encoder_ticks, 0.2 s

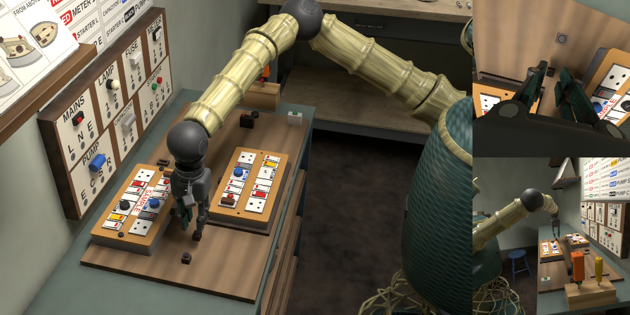R joints 118 6 71 90 -61 -76 -15, 682 204 94, -1 0 -100, 100 2 -1, 26. Torso joints 469. Camera 328 1011 965, 23 -75 -62, -96 -29 -1
3387,2118,2852,3076,1351,1186,1874,26,469

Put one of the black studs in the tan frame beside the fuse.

3385,2115,2850,3075,1347,1195,1876,26,469
